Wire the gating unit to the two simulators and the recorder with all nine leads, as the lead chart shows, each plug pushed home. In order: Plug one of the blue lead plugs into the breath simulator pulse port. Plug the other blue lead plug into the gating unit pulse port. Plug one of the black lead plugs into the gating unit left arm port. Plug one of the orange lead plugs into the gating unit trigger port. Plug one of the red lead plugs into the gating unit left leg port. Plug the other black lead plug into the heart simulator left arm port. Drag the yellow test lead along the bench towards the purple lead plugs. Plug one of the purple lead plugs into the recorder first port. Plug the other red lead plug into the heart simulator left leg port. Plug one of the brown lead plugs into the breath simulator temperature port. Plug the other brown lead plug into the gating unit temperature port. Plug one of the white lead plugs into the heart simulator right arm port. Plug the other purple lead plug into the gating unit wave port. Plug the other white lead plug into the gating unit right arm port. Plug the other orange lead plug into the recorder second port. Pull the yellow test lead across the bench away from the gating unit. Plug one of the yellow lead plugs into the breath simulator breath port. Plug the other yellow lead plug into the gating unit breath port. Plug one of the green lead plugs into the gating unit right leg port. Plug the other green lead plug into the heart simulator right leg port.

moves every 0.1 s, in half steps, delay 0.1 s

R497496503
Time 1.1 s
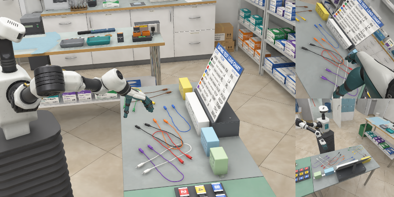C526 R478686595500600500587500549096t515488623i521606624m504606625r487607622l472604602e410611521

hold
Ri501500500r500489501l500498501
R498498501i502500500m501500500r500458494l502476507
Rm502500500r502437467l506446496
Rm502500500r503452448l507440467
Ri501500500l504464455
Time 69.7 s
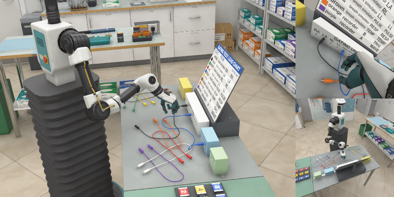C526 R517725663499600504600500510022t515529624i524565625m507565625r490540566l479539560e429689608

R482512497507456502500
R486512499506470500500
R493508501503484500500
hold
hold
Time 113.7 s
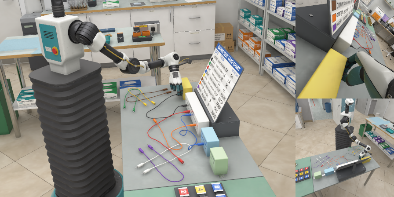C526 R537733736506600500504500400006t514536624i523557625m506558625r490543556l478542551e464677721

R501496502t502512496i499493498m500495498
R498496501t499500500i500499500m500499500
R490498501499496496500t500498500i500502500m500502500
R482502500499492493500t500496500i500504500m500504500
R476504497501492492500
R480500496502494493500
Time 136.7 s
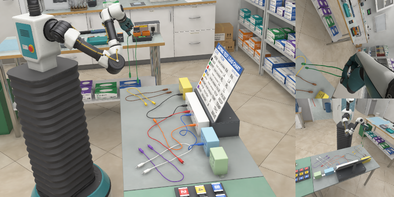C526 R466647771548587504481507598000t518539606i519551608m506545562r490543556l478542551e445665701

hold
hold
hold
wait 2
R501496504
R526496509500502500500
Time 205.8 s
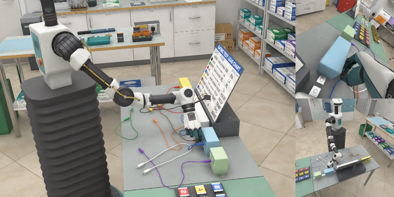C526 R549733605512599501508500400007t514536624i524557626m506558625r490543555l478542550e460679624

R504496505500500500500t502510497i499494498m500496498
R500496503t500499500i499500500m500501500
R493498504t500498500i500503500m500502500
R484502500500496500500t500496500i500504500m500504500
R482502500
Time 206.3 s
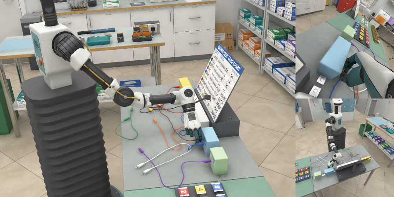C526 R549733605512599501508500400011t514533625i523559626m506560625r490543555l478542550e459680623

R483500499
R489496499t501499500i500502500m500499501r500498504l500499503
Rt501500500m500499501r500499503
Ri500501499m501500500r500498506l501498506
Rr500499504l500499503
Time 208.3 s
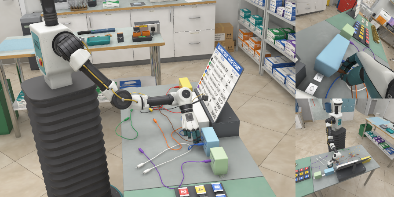C526 R546734605511599501509500400005t513537624i523559626m506557625r491540560l479539554e458681622

R514496509r500501498l500501498
R519494510500498497500
R522494510
R523494512m500485492r499501499l500501499
R525494513
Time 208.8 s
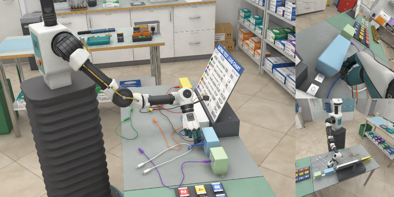C526 R547734605511599500509500400005t511538624i522559626m506557625r491541558l479540552e460679624

hold
R518494511r500501499l500501499
hold
hold
hold
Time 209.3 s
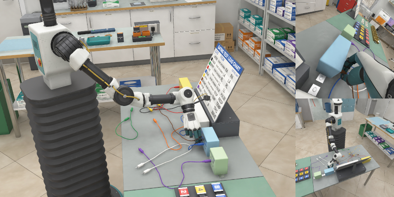C526 R548734605510599500508499400005t512538624i523559626m508557625r490542556l478541551e461678625

hold
hold
hold
hold
hold
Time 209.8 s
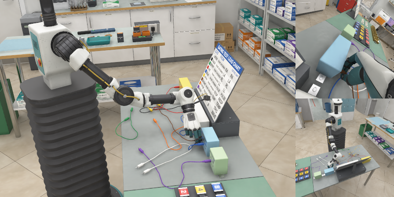C526 R548734605510599500508499400005t512538624i523559626m508557625r490542556l478541551e461678625

hold
hold
hold
hold
hold
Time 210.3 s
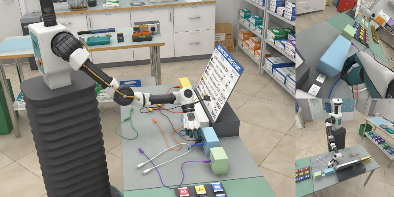C526 R548734605510599500508499400005t512538624i523559626m508557625r490542556l478541551e461678625

hold
hold
hold
hold
R508494506500498497500t505525489i499487495m498488494r500501500
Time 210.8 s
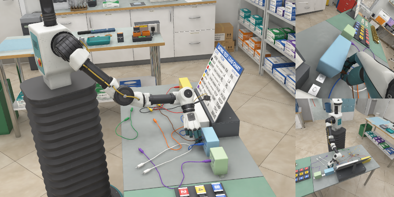C526 R548734605510599500508499400005t513538624i523559626m508557625r490542556l478541551e461678625

R500496503500500500500t502510497i500495498m499495498
R498496501t500499500i500501500m500501500r500499500
R497494505500498500500t499497500i499503500m501503500r500499500
R486474517500494500500t500496500i499505500m501505500
R473452536500486500500t501492500i500507500m500507500r500498502l500499501
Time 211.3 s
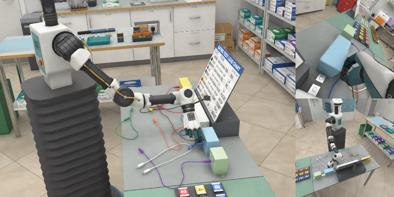C526 R548733606510599500508499400011t513535624i523562626m508560626r490542556l478541551e459680624

R464448566500466500500t502494500i500505499m499505499r500499506l500498505
R458460589500446503500i501500499m499502499r500499506l500499504
R457474606500436503500m499500500
R460482609500438503500i501497500r500500502l501499504
R464492595500458503500r500500502l501499504
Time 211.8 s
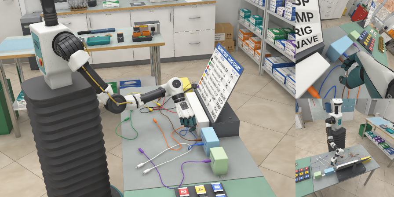C526 R539724625508600503545499411022t514529624i524566625m507566625r490540563l478540555e445690625

R471496570501480502500r500500502
R482498540r500500502l500500502
R492496515500498500500r500500502l500500501
hold
hold
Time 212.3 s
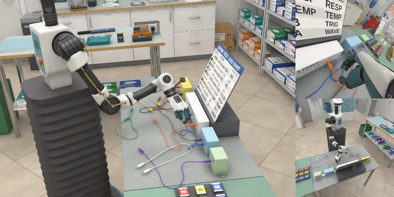C526 R534724637507600504557500418022t514529624i524565625m507565625r490540566l479539560e441692631

hold
B499500503
B498501512
B496503525
B494505537
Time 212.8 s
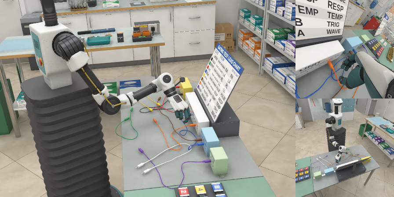C526 R534724641506600504559500419022t514529624i524565625m506565625r490540566l479539560e441692633

B491506549
B489506559
B488507567
B488508571
B487508575
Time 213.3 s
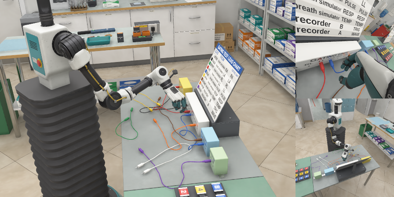C526 R530724674505600506575500434022t514529624i524565625m506565625r490540566l479539560e441692648

B486508576
B486508574
B487508570
B489507563
B491506555
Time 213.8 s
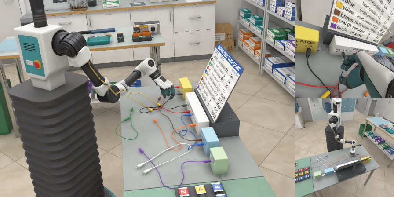C526 R514724714504600507590500457022t514529624i524565625m506565625r490540566l479539560e435692664

B492505544
B494503532
B497502519
hold
R498498501
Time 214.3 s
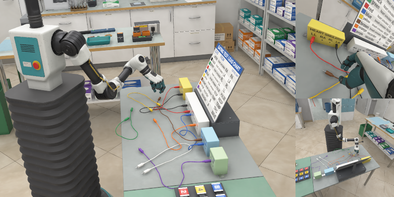C526 R503724731503600507595500468022t514529624i524565625m506565625r490540566l479539560e432692670

hold
hold
hold
R500512516
R505528530
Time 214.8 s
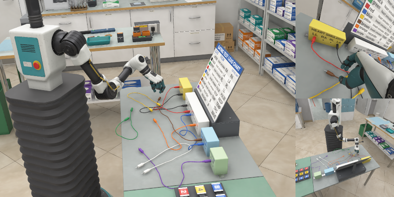C526 R503724731503600507595500468022t514529624i524565625m506565625r490540566l479539560e432692671

R506544532
R505548524
R502546511
R500538506
R499528498
